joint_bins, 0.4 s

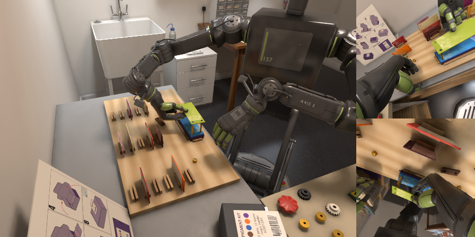R joints 50 59 -51 82 115 -104 81, 385 -268 108, -52 84 -13, 2 -14 -99, 0, tips 15 40 124, 23 53 125, 6 53 125, -10 42 56, -22 41 51. L joints 68 18 -78 107 48 -70 52, 430 -89 88, -9 -11 -99, -80 61 0, 35, tips 15 -22 125, 21 -71 125, 4 -72 126, -12 -73 122, -27 -75 109. Torso joints 388. Base. Camera 1046 66 618, -71 -39 -59, -48 88 0

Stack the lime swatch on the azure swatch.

125 124 127 120 130 127 122 0 128 128 128 128 128 128 128 128 128 128 128 128 128 128 128 128 128 128 128 128 128 128 93 128 128 128 128 128 128 128 128 128 128 128 128 128 128 128 128 128 128 128
